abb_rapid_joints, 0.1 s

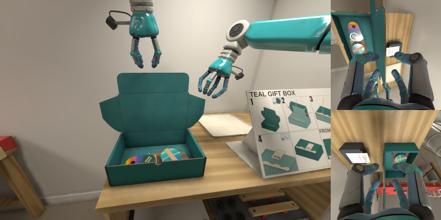R joints 72 43 -49 60 96 -89 -107, 590 -221 252, 0 41 -91, -71 64 29, 45, tips 0 -29 123, 29 0 123, 0 29 123, -29 0 123. L joints 94 18 -54 60 68 -97 -77, 582 12 361, 33 -3 -94, 67 72 21, 48, tips 0 33 123, 28 0 122, 0 -28 122, -28 0 122. Torso joints 558. Base. Camera 169 -9 342, 93 -9 -35, -10 -100 0
T_ROB_R: MoveAbsJ [71.9,43.1,-49.2,59.6,95.9,-89.1,-107.3], vmax, fine, tool0;
T_ROB_R: g_MoveTo 44.7;
T_ROB_R: Set_thumb [0.0,-29.1,123.1];
T_ROB_R: Set_index [28.6,0.0,123.3];
T_ROB_R: Set_middle [0.0,29.1,123.3];
T_ROB_R: Set_ring [-28.8,0.0,123.2];
T_ROB_L: MoveAbsJ [94.3,17.6,-54.3,60.2,68.3,-96.6,-77.2], vmax, fine, tool0;
T_ROB_L: g_MoveTo 48.3;
T_ROB_L: Set_thumb [0.0,33.5,122.8];
T_ROB_L: Set_index [28.1,0.0,122.4];
T_ROB_L: Set_middle [0.0,-28.2,122.4];
T_ROB_L: Set_ring [-28.2,0.0,122.4];
Set_torso [557.6];
Set_base [0.0,0.0,0.0];

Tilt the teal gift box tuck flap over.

T_ROB_R: MoveAbsJ [71.9,43.2,-49.2,59.7,95.8,-89.1,-107.1], vmax, fine, tool0;
T_ROB_R: Set_thumb [0.0,-29.0,123.2];
T_ROB_R: Set_index [28.9,0.0,123.4];
T_ROB_R: Set_middle [0.0,29.7,123.4];
T_ROB_R: Set_ring [-28.9,0.0,123.3];
T_ROB_L: MoveAbsJ [94.1,17.7,-54.2,60.4,68.2,-96.3,-77.2], vmax, fine, tool0;
T_ROB_L: g_MoveTo 33.0;
T_ROB_L: Set_thumb [0.0,23.5,120.1];
T_ROB_L: Set_index [17.3,0.0,117.8];
T_ROB_L: Set_middle [0.0,-17.4,117.9];
T_ROB_L: Set_ring [-17.5,0.0,117.9];
Set_base [-0.3,0.0,0.0];
